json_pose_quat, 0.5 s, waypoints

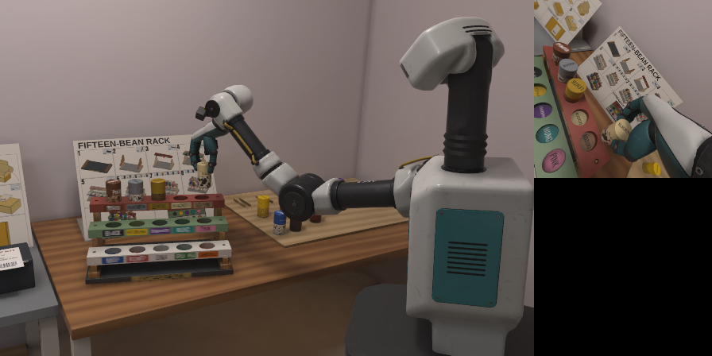R 652 -412 234, -1 0 -100, 91 -42 0, 32, tips 15 22 124, 24 68 125, 6 68 126, -10 42 56, -22 42 51. Base. Camera 101 855 612, 27 -92 -28, -96 -29 4
{"arm": {"position": [0.652, -0.412, 0.234], "rotation": [0.001, -0.843, -0.538, 0.002], "gripper": 0.032, "thumb": [0.015, 0.022, 0.124], "index": [0.024, 0.068, 0.125], "middle": [0.006, 0.068, 0.126], "ring": [-0.010, 0.042, 0.056], "little": [-0.022, 0.042, 0.051]}, "base": [0.000, 0.000, 0.000]}

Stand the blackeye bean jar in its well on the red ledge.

{"arm": {"position": [0.694, -0.345, 0.226], "rotation": [0.000, -0.795, -0.607, 0.001], "gripper": 0.017, "thumb": [0.016, 0.039, 0.120], "index": [0.023, 0.060, 0.123], "middle": [0.006, 0.059, 0.123], "ring": [-0.010, 0.041, 0.057], "little": [-0.021, 0.041, 0.052]}}
